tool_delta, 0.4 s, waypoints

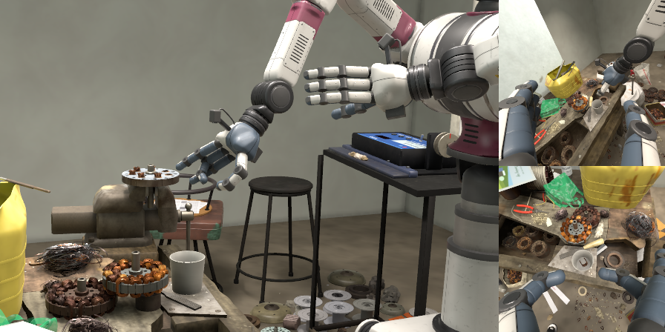R -71 302 1307, -53 75 -39, -60 0 80, 45, tips 0 -32 129, 23 102 129, 0 31 130, -23 99 133. L 141 109 1164, -90 25 34, 42 38 82, 126, tips 0 76 145, 23 -74 147, 0 -74 147, -23 -74 147. Camera 1233, 1 19 98, 100 -3 0

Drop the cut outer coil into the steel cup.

R501500496500500500501t500501500i500500500m500500500r500503497 L500500500
